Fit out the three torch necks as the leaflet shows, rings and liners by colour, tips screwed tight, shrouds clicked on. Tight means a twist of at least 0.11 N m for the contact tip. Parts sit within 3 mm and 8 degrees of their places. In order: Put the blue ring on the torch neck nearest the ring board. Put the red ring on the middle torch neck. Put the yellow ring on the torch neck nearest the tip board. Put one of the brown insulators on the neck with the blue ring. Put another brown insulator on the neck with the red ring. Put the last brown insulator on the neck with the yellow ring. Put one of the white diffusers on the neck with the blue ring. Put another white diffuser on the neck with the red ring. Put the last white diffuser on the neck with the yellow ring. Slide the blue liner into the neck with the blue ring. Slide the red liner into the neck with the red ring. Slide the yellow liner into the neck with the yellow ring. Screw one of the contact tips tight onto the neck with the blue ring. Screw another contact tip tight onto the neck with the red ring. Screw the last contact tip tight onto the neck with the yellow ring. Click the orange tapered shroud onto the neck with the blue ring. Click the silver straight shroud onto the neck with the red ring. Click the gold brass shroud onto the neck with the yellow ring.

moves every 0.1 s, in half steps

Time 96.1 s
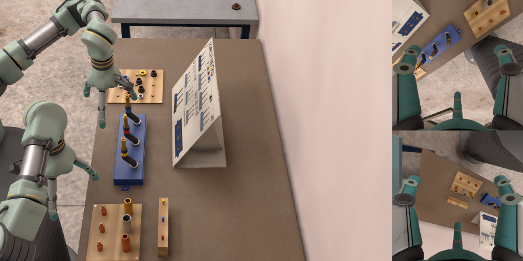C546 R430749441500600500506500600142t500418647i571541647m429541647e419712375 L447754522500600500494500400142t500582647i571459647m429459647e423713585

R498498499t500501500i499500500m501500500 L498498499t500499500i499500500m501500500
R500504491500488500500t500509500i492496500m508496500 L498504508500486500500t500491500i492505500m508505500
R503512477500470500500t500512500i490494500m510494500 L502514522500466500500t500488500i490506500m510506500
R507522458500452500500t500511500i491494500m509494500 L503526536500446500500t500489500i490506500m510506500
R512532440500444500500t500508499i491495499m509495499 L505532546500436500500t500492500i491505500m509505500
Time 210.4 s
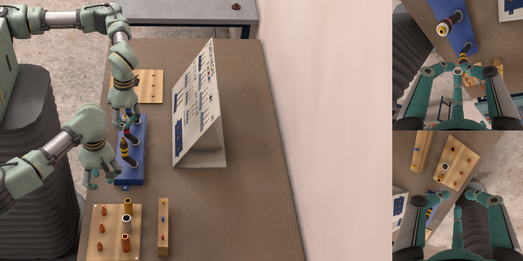C546 R446780472500600500400500497034t500474647i522513646m478513646e396729422 L453792537493599486599509511014t500515646i513493646m487493646e436741614

L506508442494520500500
L503508470496512500500
hold
hold
hold
hold
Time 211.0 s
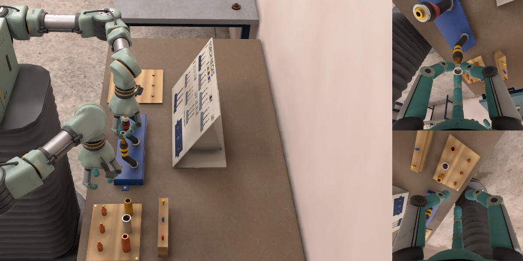C546 R446780472500600500400500497034t500474647i522513646m478513646e396728422 L454794531492598485600509504014t500515646i513493646m487493646e436742606

hold
hold
L496498504
hold
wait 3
L498502504
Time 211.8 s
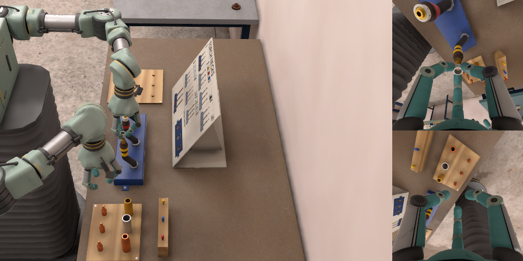C546 R446780472500600500400500497034t500474647i522513646m478513646e396729422 L454794531492598485600509504014t500515646i513493646m487493646e436742607

L498506504
L498510504498500500500
L498512502
L498512502t500491496i490508493m510507494
L498510502
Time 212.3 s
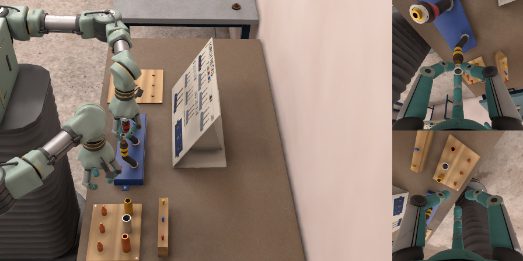C546 R446780472500600500400500497034t500474647i522513646m478513646e396729422 L454797531492598484600509504014t500515646i513493646m487493646e436744607

L498508502
L496506502
L496502500i490506495
L496500500502500500500
L494500498506500496500
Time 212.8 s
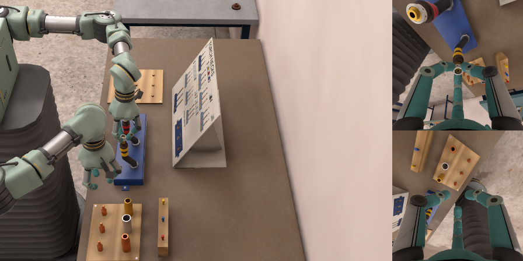C546 R446780472500600500400500497034t500474647i522513646m478513646e396729422 L454798531492598485600509504014t500515646i513493646m487493646e436745607

L494500496516500491500
L494504496523500487500
L496506498523500487500
L496506500518500491500
L498508502
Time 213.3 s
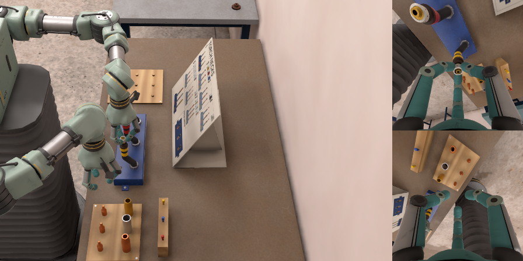C546 R445780472500600500400500497034t500474647i522513646m478513646e396729422 L454799530499600498600501504014t500515646i513493646m487493646e436740600

L498508502
L498508502
hold
L498502502
hold
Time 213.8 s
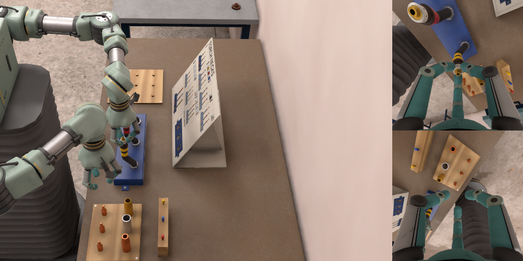C546 R446780472500600500400500497034t500474647i522513646m478513646e396728422 L454801530500600499600501504014t500515646i513493646m487493646e436740599

hold
R510508502t500505500i496498500m504498500 Lt500494498i494504497m506504497
R526520501 Lt500499500i499501500m501501500
R548538502t500505500i496498500m504498500 Lt500501500i501499500m499499500
R566552501t500504500i496497500m504497500 Lt500503500i502499500m498499500
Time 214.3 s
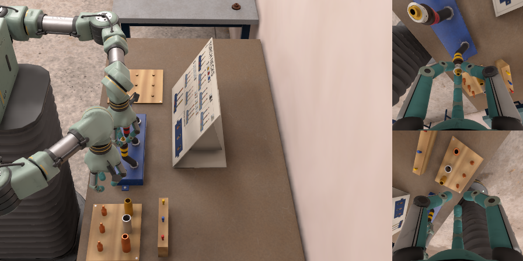C546 R451784472500600500400500496025t500480647i518511646m482511646e399730424 L454801530500600499600500504017t500517646i514492646m485492646e436740599

R580566499t500506498i493496497m507496497 Lt500504499i503498499m497498499
R590574499t500502500i498499500m502499500 L498496502t500506500i506497500m495497500
R594578500t500506497i492495496m508495496 L496478502t500507500i507496500m493496500
R596578500t500498501i502501501m498501501 L496458504i506496501
R596578500t500498501 L496438510
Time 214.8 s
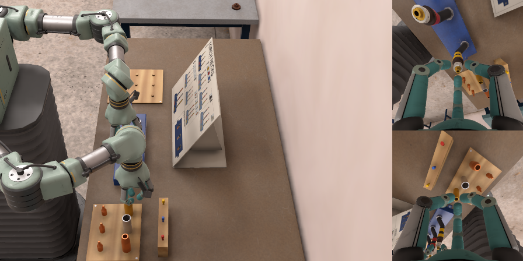C546 R470801472499600500400499497014t500484645i512507645m488507645e410736432 L454798531500600499600500504033t500525646i521488646m478488646e436739599

R594578500i504502503m496502503 L493434520
R590574499 L490446546t500501500
R580568501m499500501 L485464575m500499500e501490568
R560556502 L482480605e498498602
R536544503 L477486627e494502618
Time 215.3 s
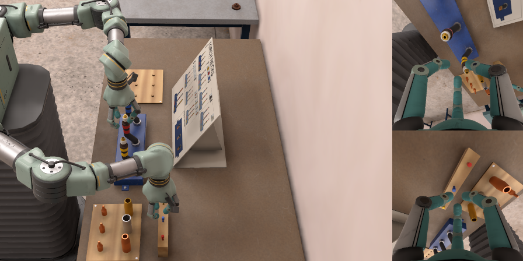C546 R487815471499600500400499496020t500482646i516509647m484509647e422745444 L452789541500600499600500504035t500526646i522487646m478487646e435733610

R516528503 L475490637
L473488641
R498502500500498498500 L475490641
L475490641
R498496500 L475490641
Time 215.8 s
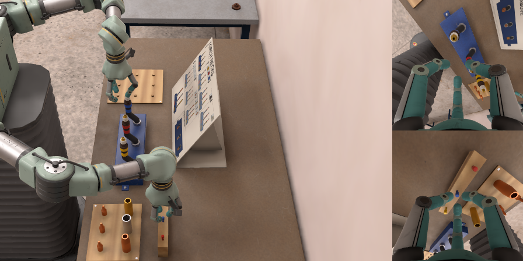C546 R489819471500600500400500496020t500482646i516509647m484509647e424747446 L447787573500600499600500504035t500526646i522487646m478487646e430732639

L475490641502500500500
R498496502 L477490641
L477490641
L475490641
L475490641
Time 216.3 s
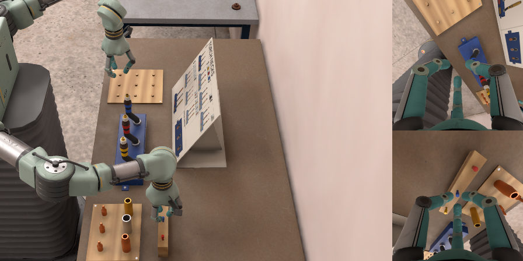C546 R489819471500600500400500496020t500482646i516509647m484509647e424747446 L443786600500600499600500504035t500526646i522487646m478487646e415731665

L475490641
L475492639
L477490633
L477490625
L480492603502500500500
